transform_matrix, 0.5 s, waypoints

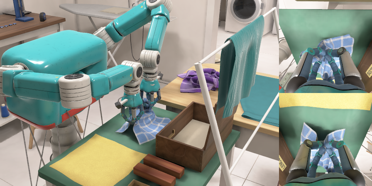R 385 11 62, 1 -1 -100, -69 72 -1, 8, tips 0 -12 120, 8 0 119, 0 9 119, -8 0 119. L 380 157 62, 1 -1 -100, 72 70 0, 5, tips 0 7 118, 7 0 118, 0 -10 120, -5 0 118. Base. Camera 1025 -934 737, -48 76 -44, 85 53 -1
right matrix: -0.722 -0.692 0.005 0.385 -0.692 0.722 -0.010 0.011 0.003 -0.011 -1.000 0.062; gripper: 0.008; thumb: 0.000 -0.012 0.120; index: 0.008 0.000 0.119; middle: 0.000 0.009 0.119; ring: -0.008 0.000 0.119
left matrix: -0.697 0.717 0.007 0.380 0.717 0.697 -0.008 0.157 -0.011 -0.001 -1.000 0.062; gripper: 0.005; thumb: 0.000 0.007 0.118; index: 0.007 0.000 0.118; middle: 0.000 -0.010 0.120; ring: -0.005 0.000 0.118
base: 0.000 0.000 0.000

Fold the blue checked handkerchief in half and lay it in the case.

right matrix: -0.722 -0.692 0.012 0.389 -0.692 0.721 -0.016 0.011 0.003 -0.019 -1.000 0.078; gripper: 0.000; thumb: 0.000 -0.001 0.114; index: -0.007 0.000 0.110; middle: 0.000 -0.007 0.110; ring: 0.006 0.000 0.110
left matrix: -0.696 0.718 0.011 0.384 0.718 0.696 -0.008 0.157 -0.013 0.002 -1.000 0.079; gripper: 0.010; thumb: 0.000 0.006 0.123; index: 0.017 0.000 0.123; middle: 0.000 -0.016 0.123; ring: -0.016 0.000 0.124
